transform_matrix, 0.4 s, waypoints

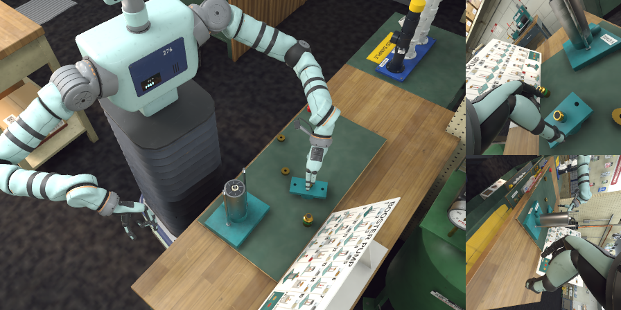R 397 -308 164, 56 -15 -82, 27 96 0, 32, tips 13 8 105, 13 70 106, 5 37 62. L 549 190 101, 0 0 -100, -60 80 0, 52, tips 13 3 105, 15 -83 106, 4 -39 82. Base. Camera 949 -385 1144, -48 35 -80, 64 76 -5
right matrix: -0.787 0.267 0.556 0.397 0.220 0.964 -0.151 -0.308 -0.576 0.003 -0.817 0.164; gripper: 0.032; thumb: 0.013 0.008 0.105; index: 0.013 0.070 0.106; middle: 0.005 0.037 0.062
left matrix: -0.799 -0.602 -0.002 0.549 -0.602 0.799 0.004 0.190 -0.001 0.005 -1.000 0.101; gripper: 0.052; thumb: 0.013 0.003 0.105; index: 0.015 -0.083 0.106; middle: 0.004 -0.039 0.082
base: 0.000 0.000 0.000

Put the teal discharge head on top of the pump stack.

right matrix: -0.787 0.267 0.556 0.398 0.220 0.964 -0.151 -0.308 -0.576 0.003 -0.817 0.164; thumb: 0.013 0.009 0.105
left gripper: 0.081; thumb: 0.013 0.010 0.103; index: 0.018 -0.089 0.104; middle: 0.003 -0.088 0.105
